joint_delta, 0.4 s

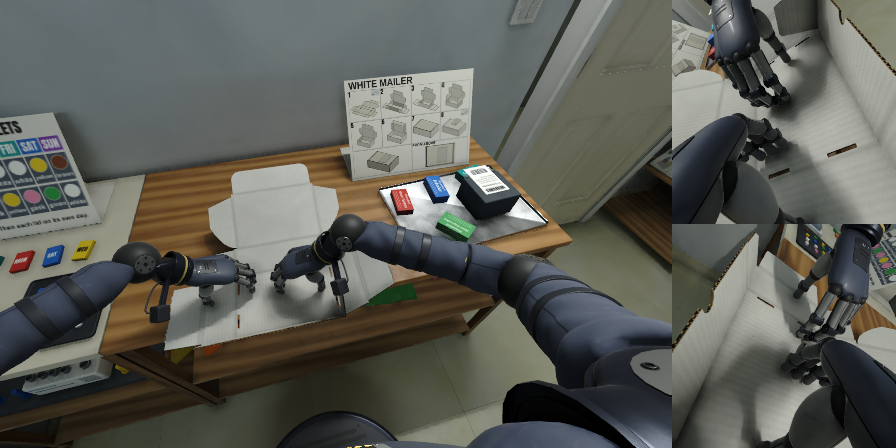R joints 41 31 -65 99 63 -55 -23, 454 -15 17, 1 2 -100, 23 97 2, 77, tips 15 0 124, 21 92 125, 4 92 125, -13 93 122, -28 94 107. L joints 50 49 -74 96 89 -48 -46, 476 145 17, 1 -1 -100, -19 98 -2, 79, tips 14 1 124, 21 -93 125, 3 -93 125, -12 -93 122, -28 -94 107. Torso joints 729. Base. Head -14 50. Camera 122 -19 636, 62 -16 -77, -24 -97 0

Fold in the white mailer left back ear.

R496498497490499505493499t500502501i500500500m500500500r500500500 L495499501491509502486497t500498500m501501501r500500500l500501500 T499 B500500500 E500500
